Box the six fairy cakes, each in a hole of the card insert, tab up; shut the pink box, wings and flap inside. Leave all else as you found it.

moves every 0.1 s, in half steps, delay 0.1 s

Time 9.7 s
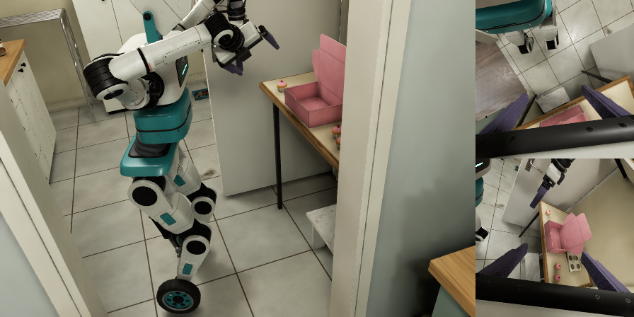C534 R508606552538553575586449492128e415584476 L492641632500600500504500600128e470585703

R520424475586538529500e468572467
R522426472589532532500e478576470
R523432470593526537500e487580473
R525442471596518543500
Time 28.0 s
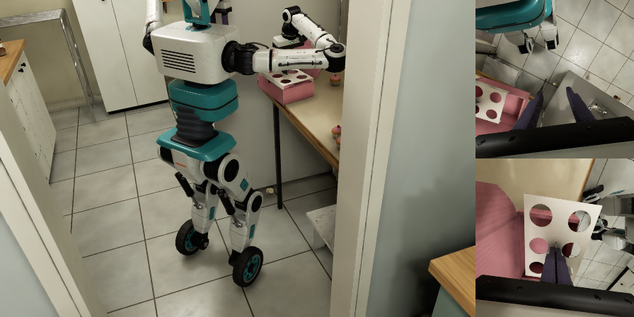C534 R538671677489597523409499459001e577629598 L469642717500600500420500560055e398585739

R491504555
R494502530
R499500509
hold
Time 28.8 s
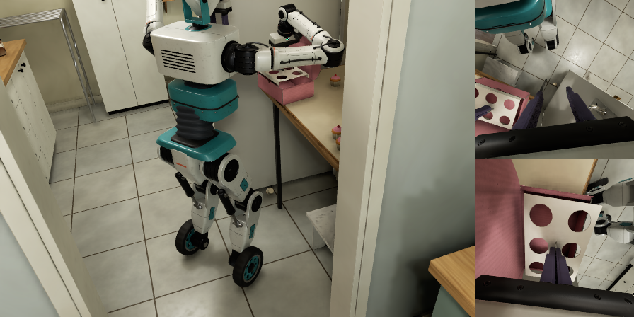C534 R536671689489597524409500459001e576630610 L469642717500600500420500560055e398585739

R521524509
R511532506
R503536503
R500540500
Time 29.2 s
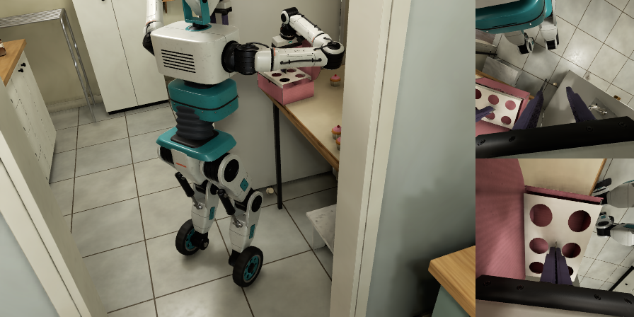C534 R539676691490597524409501458001e576632609 L469642717500600500420500560055e398585739

R500542500
R499546498e499512492
R500546500e499512492
R500544500e498514494
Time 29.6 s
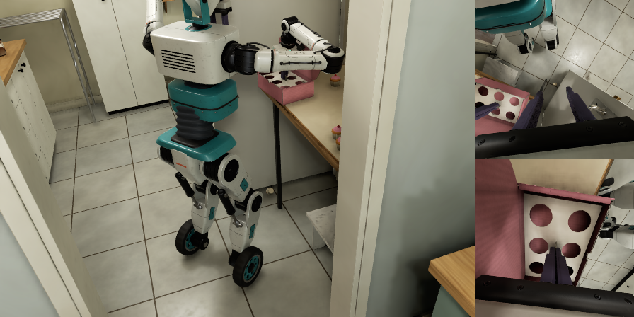C534 R539686691490597524409501458001e576636608 L469642717500600500420500560055e398585739

R502532499
R502516499 L500500500
R500502500
hold
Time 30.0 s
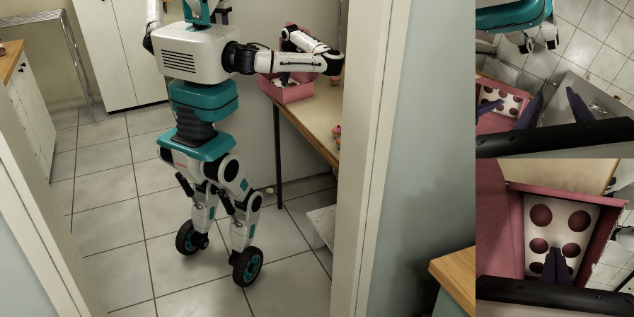C534 R539693691490597524409501458001e576638606 L469642717500600500420500560055e398585739

hold
hold
R509500484
R518500468500502500500
R523500459500504500500
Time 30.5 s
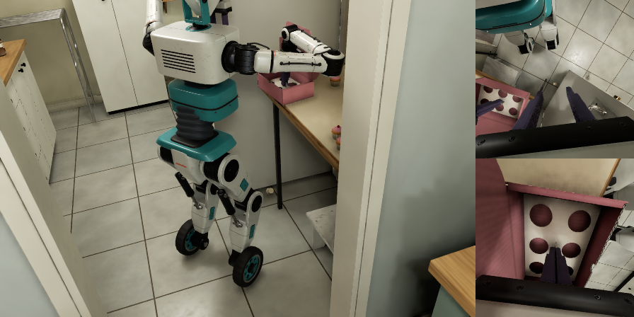C534 R540693690490597524409501458001e576638605 L469642717500600500420500560055e398585739

R523500459498506501500
R522500457
R524500457498504501500
R524500457500504500500
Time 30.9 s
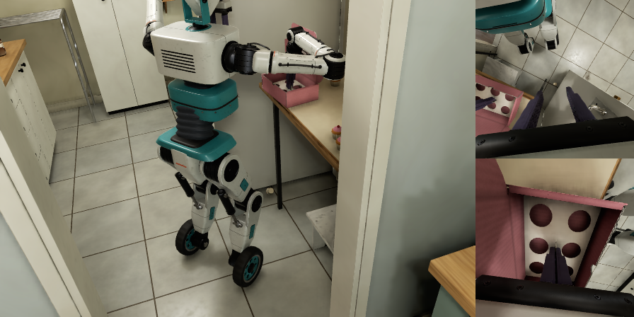C534 R545693681490597524408500461001e576637594 L469641717500600500420500560055e398585739

R522500457500504500500
R522500457498504501500
R522500457498504501500
R523500453500504500500
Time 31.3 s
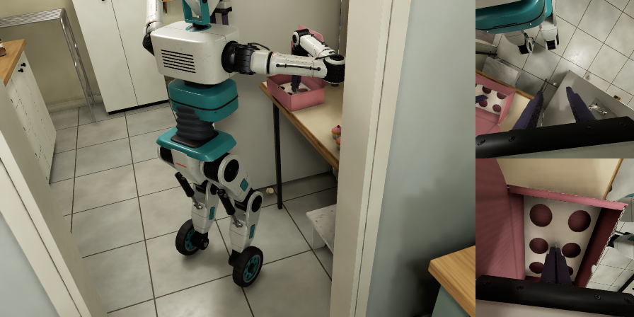C534 R550693671491597524407500464001e574634582 L469641717500600500420500560055e398585739

R521500449500504500500
R520500447
R520500447500502500500
R522500446
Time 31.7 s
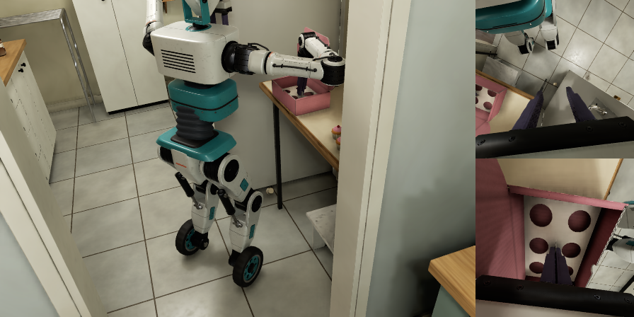C534 R555693660491597525406500467001e570630569 L469641717500600500420500560055e398585739

R522500446498502501500
R520500447498502501500
R520500447499502498500
R520500447500504500500
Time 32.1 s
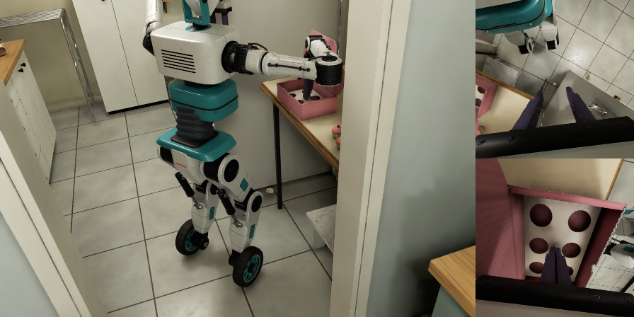C534 R560693649491597525405500468001e563625557 L469641717500600500420500560055e398585739

R520500447
R519500450498502501500
R518500457
R510500475499502498500e479494478
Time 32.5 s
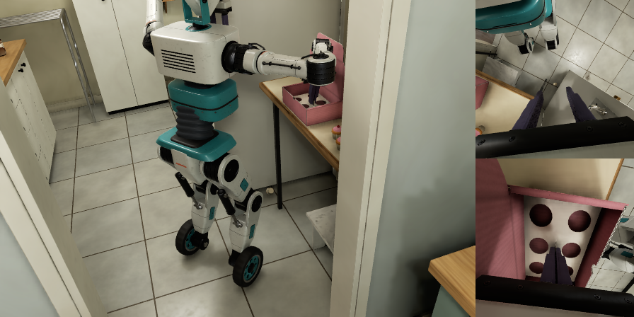C534 R564693637492597525405500470001e555620547 L469641717500600500420500560055e398585739

R503500490e493506494
Re499502498
hold
hold
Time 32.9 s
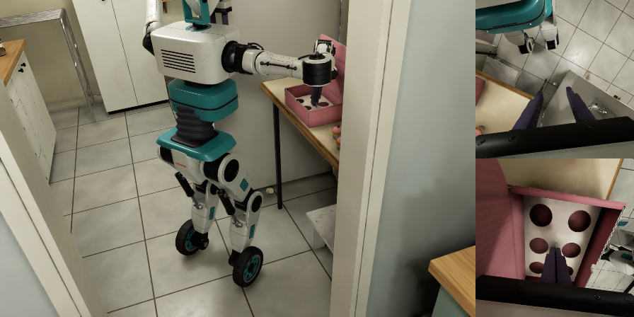C534 R565693634493597525404500471001e552619545 L469641717500600500420500560055e398585739

R500504504501500502500
R499508509
hold
R499502503502500499519
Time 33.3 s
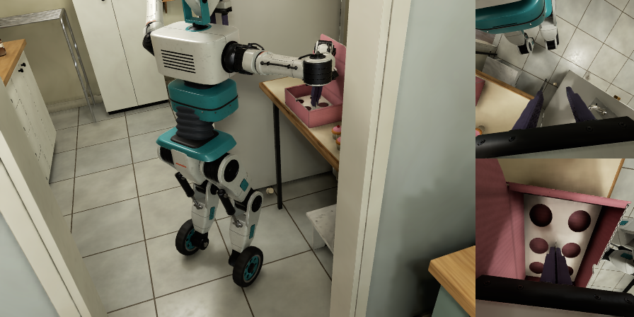C534 R565694635492596525404500471001e553619546 L469641717500600500420500560055e398585739

hold
hold
R500502500
hold
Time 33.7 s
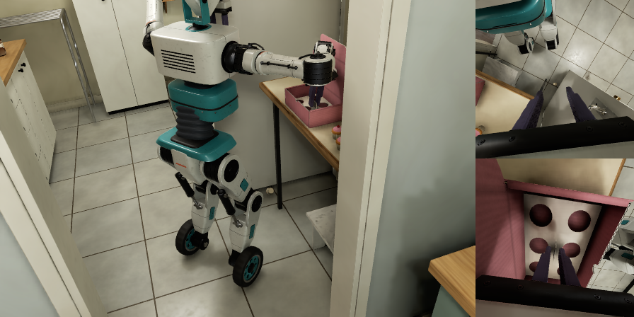C534 R565694635492596526404500471020e553619545 L469641717500600500420500560055e398585739

hold
hold
R500472500
R502442499500500500535
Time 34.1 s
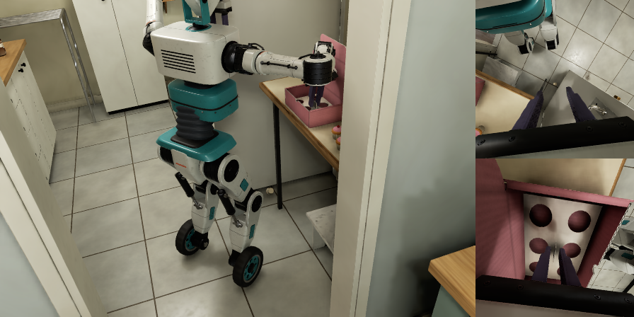C534 R565693635492596526404500471020e553619545 L469641717500600500420500560055e398585739

R502424495498502501500
R501420485498508501500
R491436450497526499500e454494464
R484458414495542498500e411480436
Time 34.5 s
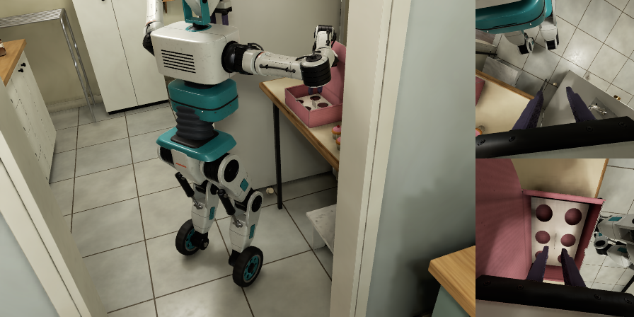C534 R565677632494597525403500476041e551619544 L469642717500600500420500560055e398585739

R485474394495548498500e386478432
R493486387496546500500e375484441
R517496388496536500500e387490456
R541500394497526499500e418498476
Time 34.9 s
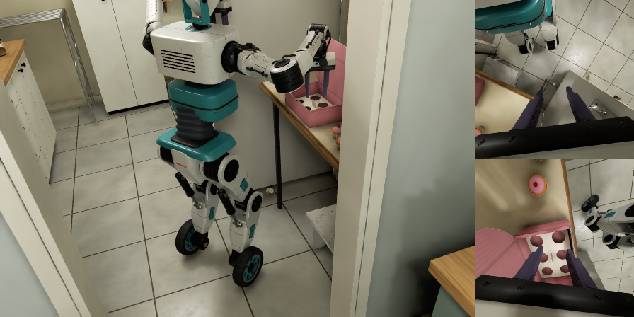C534 R564672609504597523401502510055e528615530 L469642717500600500420500560055e398585739

R570504413e469504491
R592510433499504498500
R606512453501502497500
R612512468503500497500
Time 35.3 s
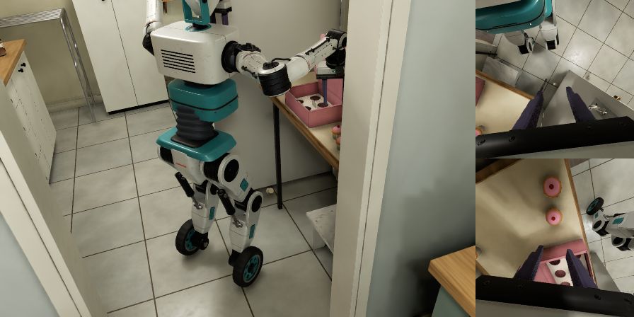C534 R580673592507597523402503519055e518615527 L469642717500600500420500560055e398585739

R618512483503502497500
R621514497502508495500
R619512510502516495500
R619510521502526495500
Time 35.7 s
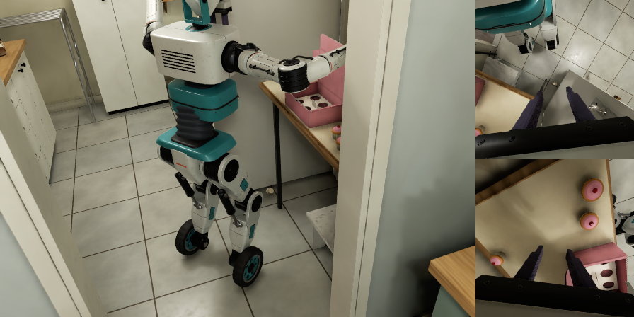C534 R606676589509596526403503523055e533616532 L469641717500600500420500560055e398585739

R619510531502534495500
R616510541502542495500
R615508548503548492500
R610510552502552493500
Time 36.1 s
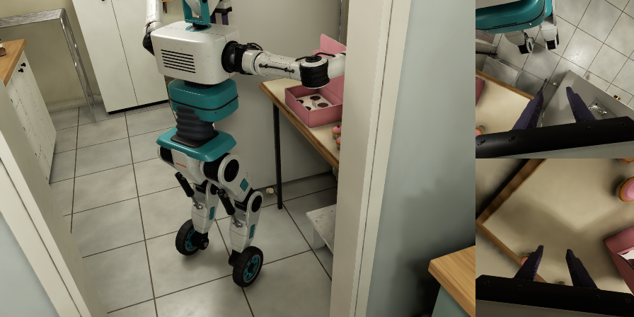C534 R631677596518595524413504549055e550619543 L469641717500600500420500560055e398585739

R602512555502554493500
R595514552502554493500
R575514540500544494500
R554512529500530496500
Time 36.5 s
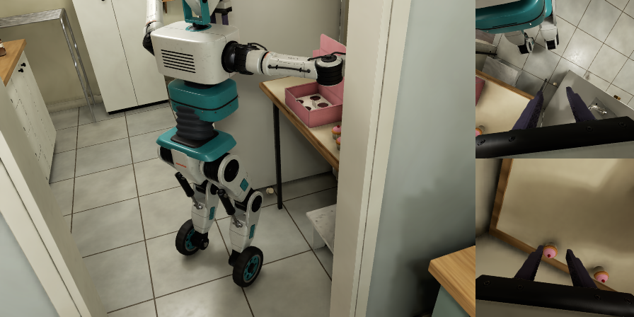C534 R652680606529594516438506579055e564625559 L469641717500600500420500560055e398585739

R529508515500516496500
hold
hold
R501500502
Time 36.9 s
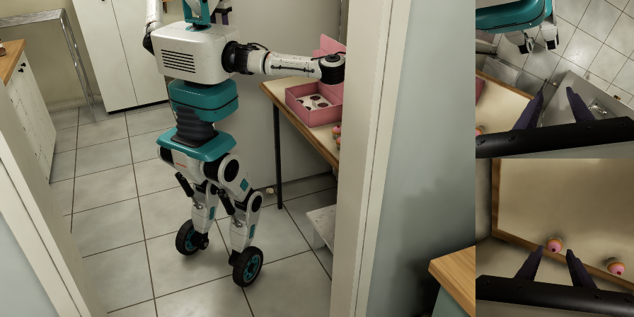C534 R657681608532594513447507584055e568628566 L469641717500600500420500560055e398585739

hold
hold
R511518506
R521536511
R524546512
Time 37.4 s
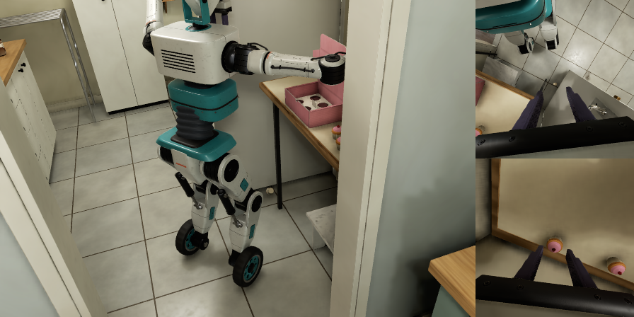C534 R658683609533594513447507584055e569628567 L469641717500600500420500560055e398585739

R521546509
R515544507e510506520
R513540506
R510522503
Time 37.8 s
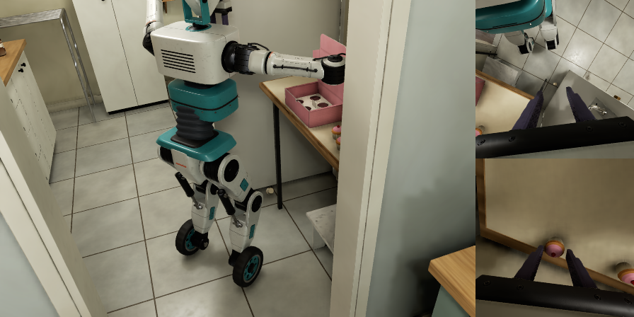C534 R662693611532594513447507584055e571631573 L469641717500600500420500560055e398585739

hold
hold
R499500498500500500488
hold
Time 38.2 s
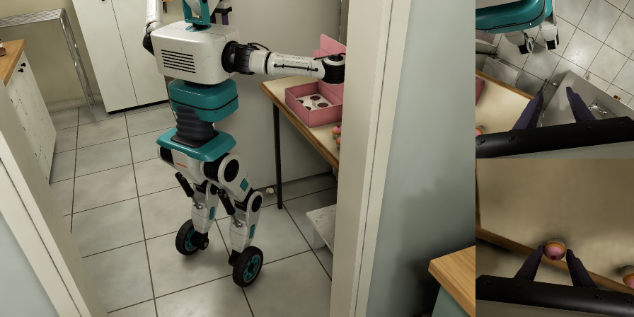C534 R663696612533594513447507584055e572631574 L469641717500600500420500560055e398585739

hold
hold
hold
hold
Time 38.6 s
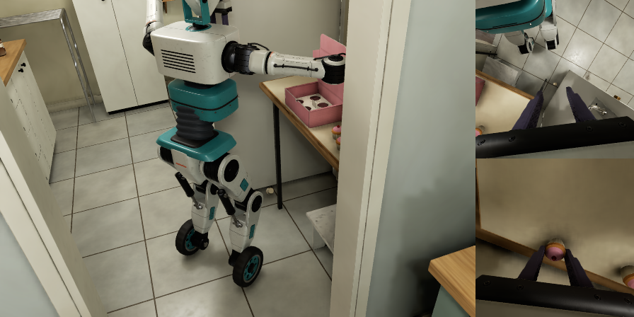C534 R663696611532594513447507584046e572631574 L469641717500600500420500560055e398585739

hold
R500500500500500500497
hold
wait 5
R490474495
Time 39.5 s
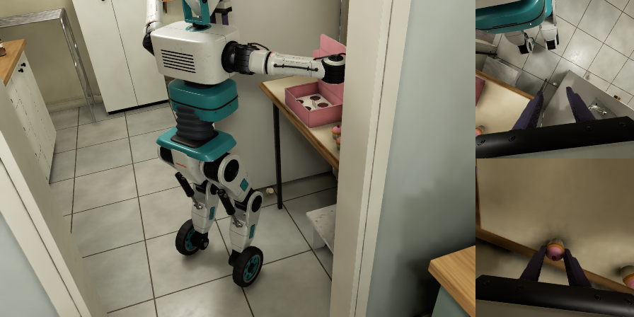C534 R663696611532594513447507584043e572631574 L469641717500600500420500560055e398585739

R475450486
R449448462
R426462441
R413470430
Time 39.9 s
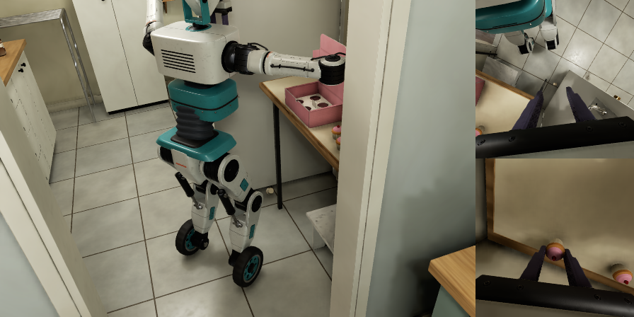C534 R655687605533594512447507584043e568628565 L469642717500600500420500560055e398585739

R408474433
R404476438501498502500
R400474446e415468428
R397470454e412476437
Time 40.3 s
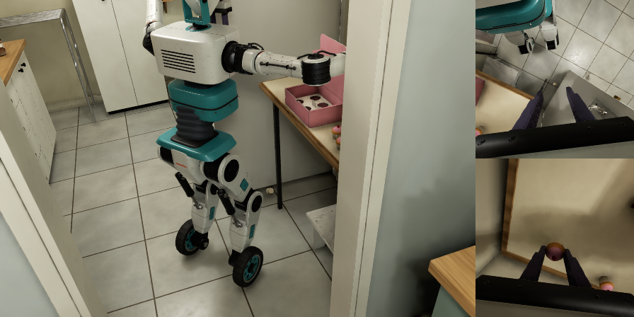C534 R635681591534593513447508584043e551618544 L469641717500600500420500560055e398585739

R394468464e408478445
R391466473
R390464482
R391464495
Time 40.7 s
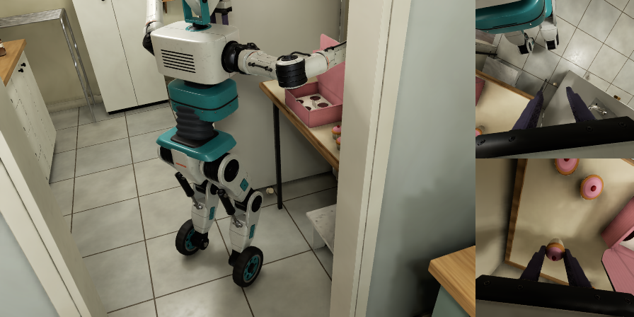C534 R612674583534593513447508584043e531613532 L469641717500600500420500560055e398585739

R392466509501502504500
R396472531501508502500e442494488
R407480553499510503500
R433498577499514503500
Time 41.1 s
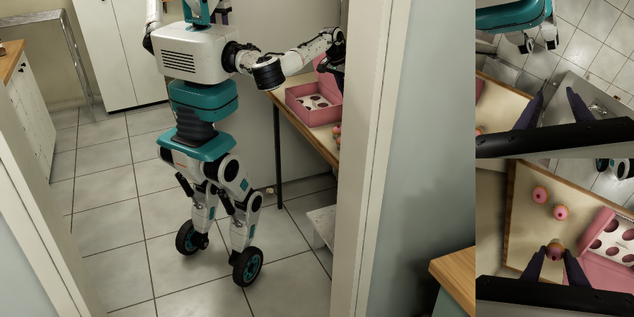C534 R589667587534593511450508586043e514610527 L469642717500600500420500560055e398585739

R460516597501518504500
R486530608501520504500
R502536606503520501500e639514556
R506534590502518499500e624528560
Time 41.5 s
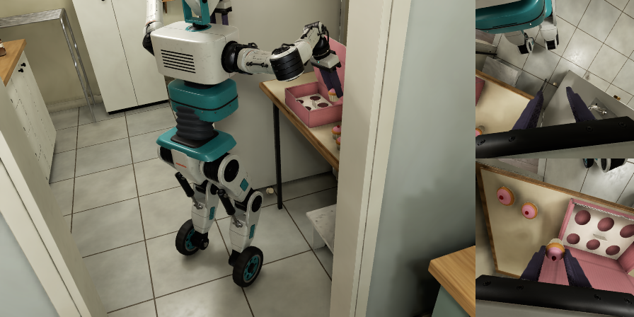C534 R582671608534594506462508592043e528606532 L469641717500600500420500560055e398585739

R505524569502514499500e594532554
R500512539503508501500e549522533
hold
R500500500
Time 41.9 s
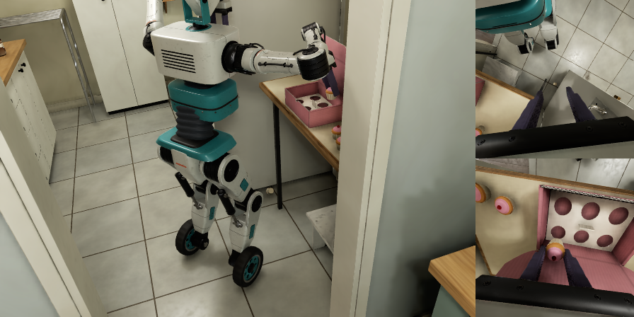C534 R582675620534594504471507595043e549613543 L469642717500600500420500560055e398585739

hold
R500504500
R500528500
R502552499
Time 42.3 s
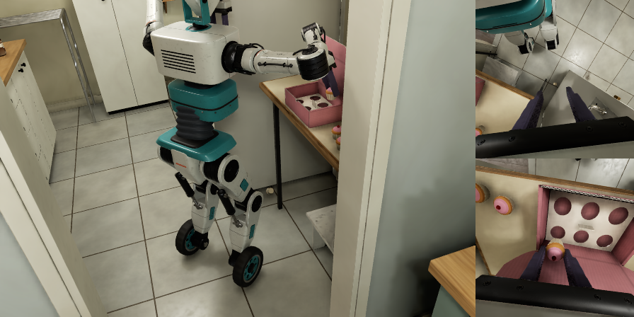C534 R582676620534594504471507595043e549612543 L469641717500600500420500560055e398585739

R500562500
R500562500
R500554500
R501542502500500500509
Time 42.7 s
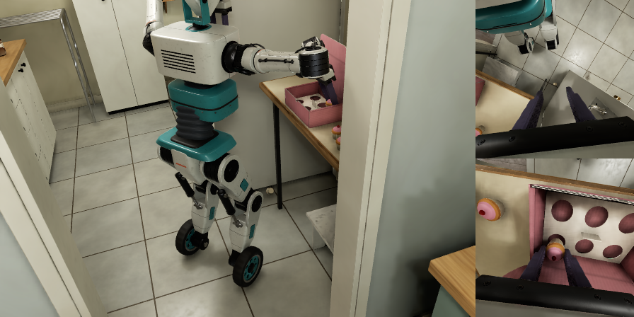C534 R582690620534594504470507595043e550612544 L469641717500600500420500560055e398585739

R498522501
R498506501
R500500500
hold
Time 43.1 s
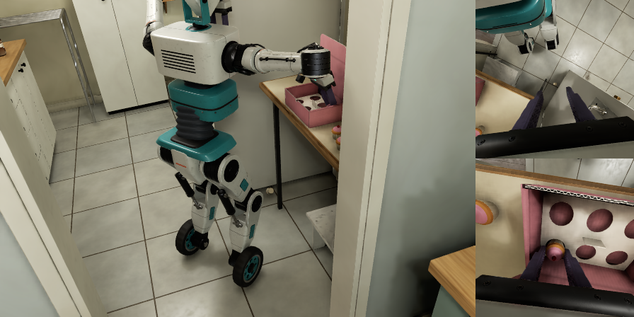C534 R582694620534594504471507595050e551612545 L469641717500600500420500560055e398585739

hold
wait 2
R500478500
R500452500
R500436500
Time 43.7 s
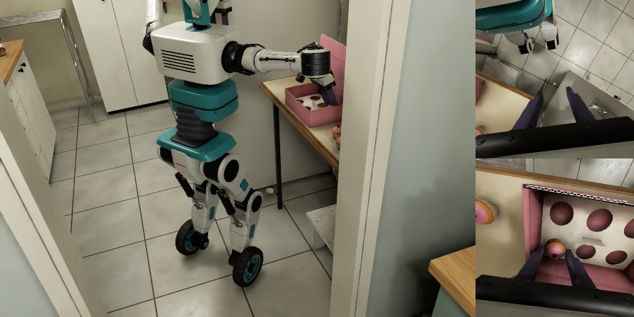C534 R582692620534594504471507595052e551612545 L469641717500600500420500560055e398585739

R496432500
R471444503500502511500
R450460504500502523500
R465466492504500522500
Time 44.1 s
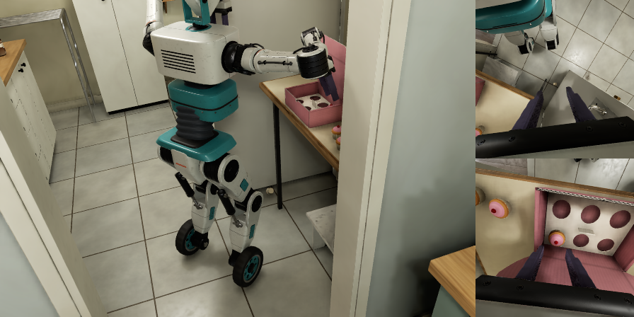C534 R580678620531595504471506596052e549612543 L469641717500600500420500560055e398585739

R488468479506500515500e471494479
R498480484
R500494494
hold
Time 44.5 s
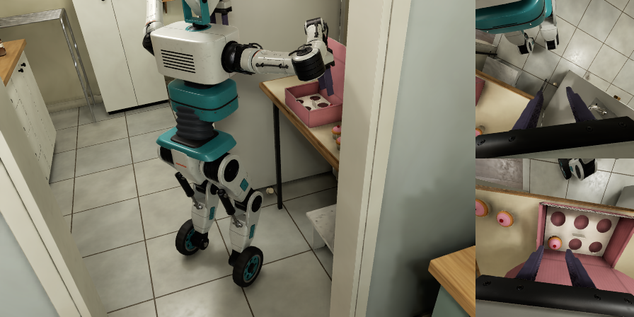C534 R575672618520598507471499596052e545611540 L469641717500600500420500560055e398585739

hold
R500500500
hold
B496500496
B485500483
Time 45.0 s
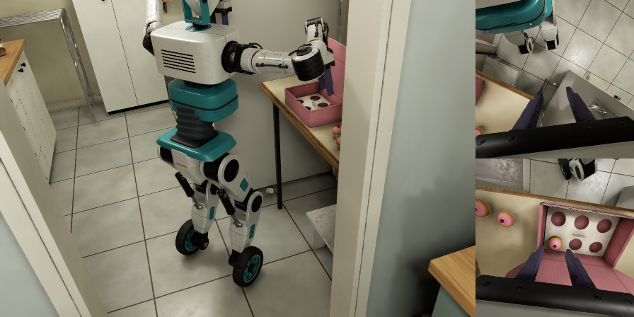C534 R575672618520598506471500596052e545611540 L469642717500600500420500560055e398585739

B469501467
B456502453
R497498493 L498496494 B448503444
B446503441
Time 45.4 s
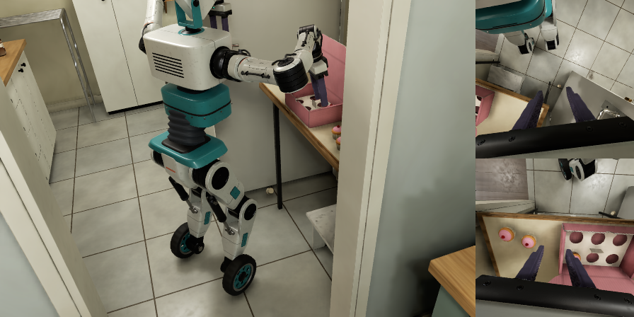C534 R564672591521598504482500598052e529611522 L470641702500600499427500569055e401585734

B449502445
B458502454
L501502502 B471501468
R502500506 B487500485
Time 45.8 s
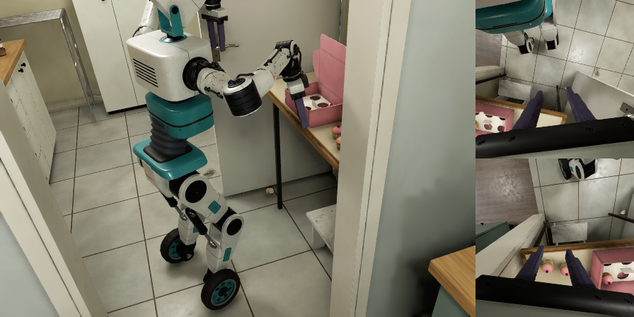C534 R542672557522598501497499600052e495611493 L467641681500600500439500579055e405585723

R503502507499500503500 L502502506 B499500493
B506500488
B508500476
R500500496 L501500497 B510500463
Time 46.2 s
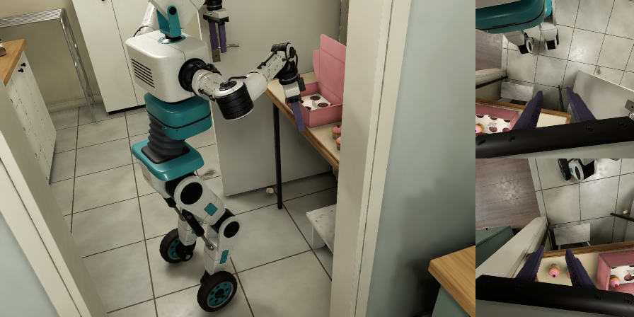C534 R540672553521598500501500600052e489611488 L470641679500600500442500582055e407585722

B512500453
B515499444
R500500500 B517499437
B519499431
